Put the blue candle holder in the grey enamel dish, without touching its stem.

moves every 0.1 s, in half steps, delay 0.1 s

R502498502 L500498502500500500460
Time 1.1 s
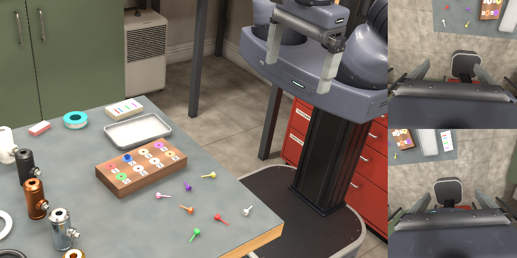C534 R503570491500600500443500582110e533495562 L552581415500600500442500582110e619496448

L486502501500502500460
L464508501500502500460
R500500502 L438516501500504500500
L418522501500506500500
L406526502498506502460
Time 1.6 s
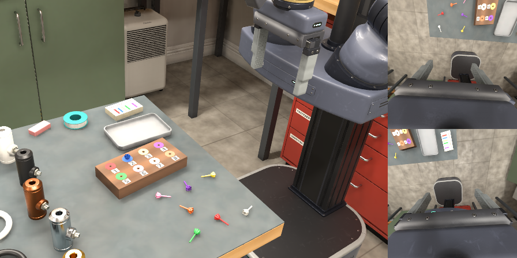C534 R503570491500600500443500582110e533495562 L542583415500600501444500583088e612498445

L404530502498506502460
L406532500500508500460
L406534500500508500473
L410538500498506502500
L408540502498506502500
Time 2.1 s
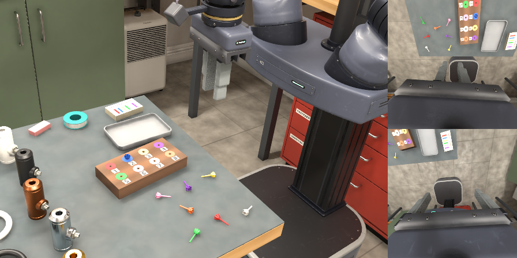C534 R502570491500600500443500582110e533495562 L516592415501600500450500587025e588509440

L412542502500506502500
L414548501500506502500
L418554499498506502500
L420562501498506500500
L432566500500506500500
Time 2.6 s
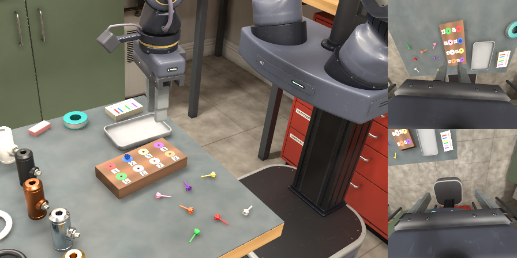C534 R502570491500600500443500582110e533495562 L492606414500600500455500589025e566527439

L446570501500508502500
L466562499
L484548499498504502500
L496532500498504502500
L500518500
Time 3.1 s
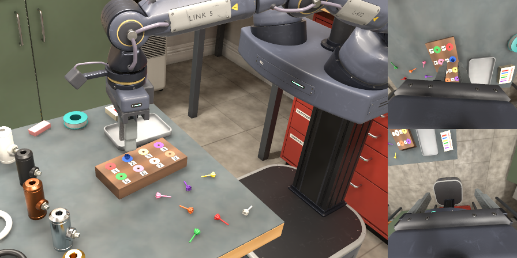C534 R502570491500600500443500582110e533495562 L481622414500600500460500591025e553548441

L502506500
L502500500500500500500
hold
hold
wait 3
L504496502
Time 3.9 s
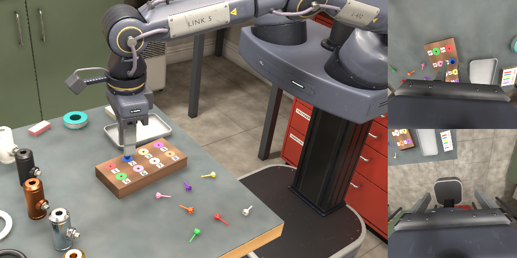C534 R502570491500600500443500582110e533495562 L481624414500600500460500592025e553549441

hold
hold
hold
L500514502
L498528500
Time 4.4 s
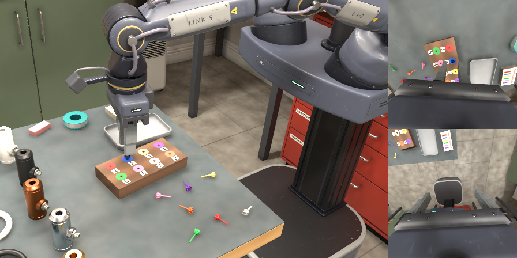C534 R502570491500600500443500582110e533495562 L481624414500600500460500592025e553549441

L500528500
L502518500
hold
hold
L502498502500500500483
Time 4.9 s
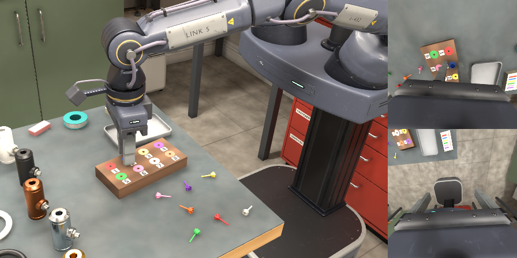C534 R502570491500600500443500582110e533495562 L480629414500600500460500592025e552552441

hold
hold
hold
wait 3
L502492502500500500497
L502484502
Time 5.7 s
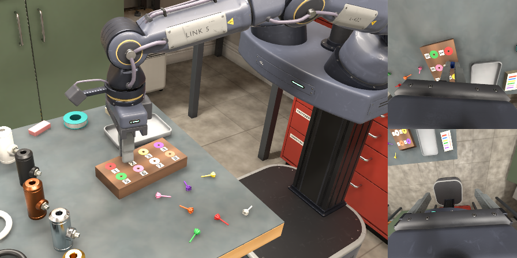C534 R502570491500600500443500582110e533495562 L480629414500600500460500592010e552552441

L502472502
L502464500
L502462500
L504466502
L502480502
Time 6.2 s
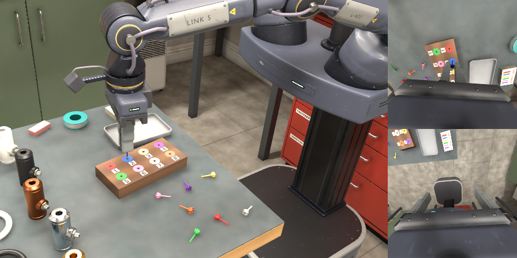C534 R502570491500600500443500582110e533495562 L480622414500600500460500592010e553550441

L502492502
hold
hold
L503492514497500510500
L505488530492500521500
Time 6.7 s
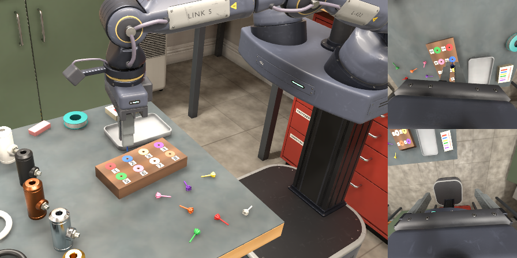C534 R502570491500600500443500582110e533495562 L480620415500600500460500592010e553548442

L506486548488500529500
L505492560487500533500
L505498564485500533500
L507506564485500533500
L507514564485500533500
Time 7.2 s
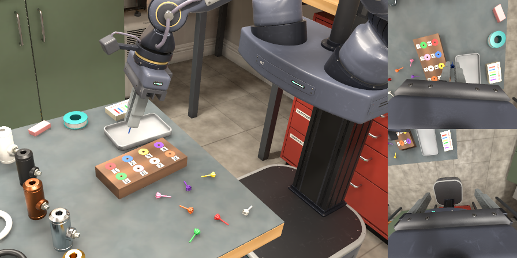C534 R503570491500600500443500582110e533495562 L481618429472595487460500592010e564525446

L505522562485500535500
L505530556487500535500
L506538548487500533500
L505534534488500529500
L504526520490500525500
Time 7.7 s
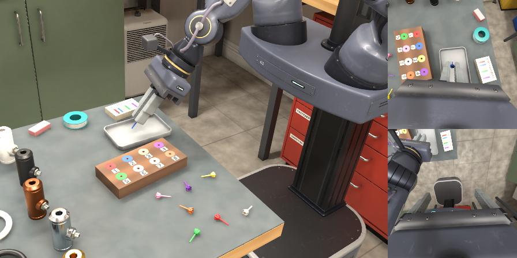C534 R502570491500600500443500582110e533495562 L482627443444579476460500592010e560517472

L505520506493500515500
L504518502
L506516501
L506510503500500502520
L506506503
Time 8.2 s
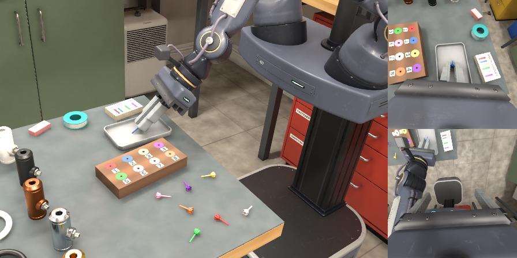C534 R502570491500600500443500582110e533495562 L483632445437573473460500592010e554525492

L504504502
hold
hold
hold
hold
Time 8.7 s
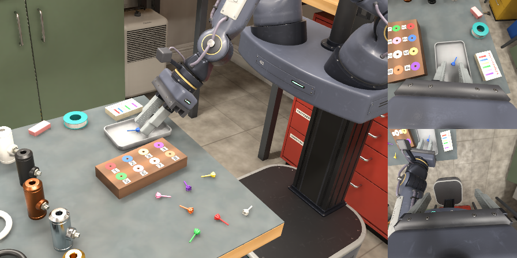C534 R502570492500600500443500582110e533495562 L484633445437573473460499592030e553526493

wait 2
L506476501
L512452503
L519422506
L523406510
L521406510
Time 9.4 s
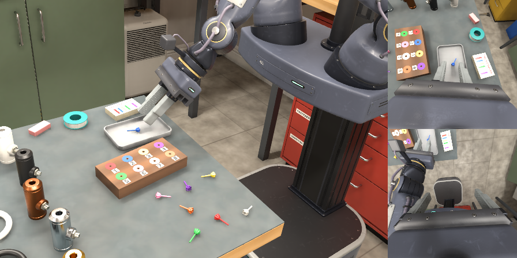C534 R502570491500600500443500582110e533495562 L486623446437573473460499592030e559518491

L517424507
L510456503
hold
L502498502
hold
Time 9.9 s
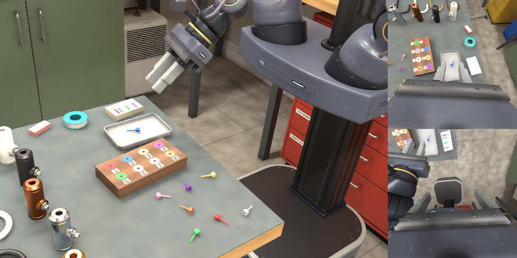C534 R502570491500600500443500582110e533495562 L489608447437573473460499592030e572506487

L502498500
hold
hold
hold
hold
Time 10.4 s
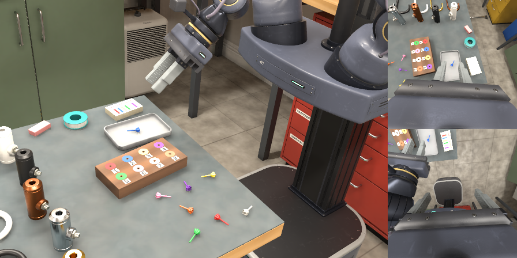C534 R502570491500600500443500582110e533495562 L489608447437573473460499592030e572506487

hold
hold
hold
hold
hold
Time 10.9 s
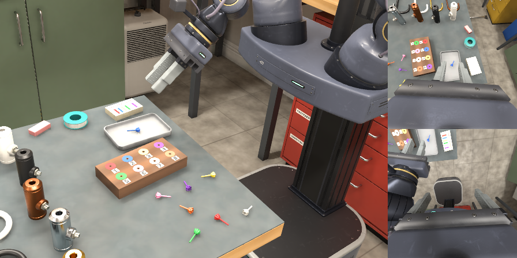C534 R502570491500600500443500582110e533495562 L489608447437573473460499592030e572506487

done
